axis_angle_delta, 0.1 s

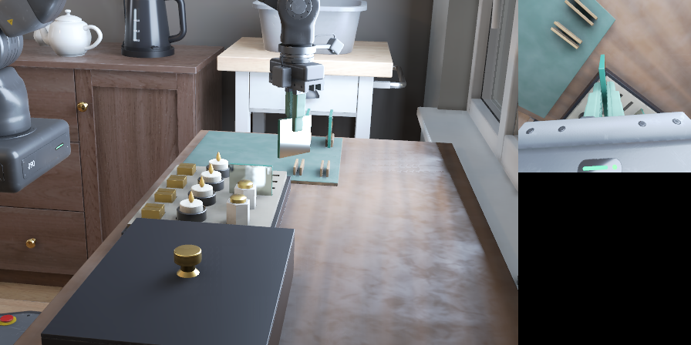R 682 1 136, 0 0 -100, 69 -72 0, 6. Base. Camera 800 -1253 464, -14 94 -32, 99 15 1

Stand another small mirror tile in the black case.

position: -1.2 -2.0 0.1; rotation: 0.00 0.00 -1.00 9.5; gripper: 0.4
base: 0.0 0.0 0.0
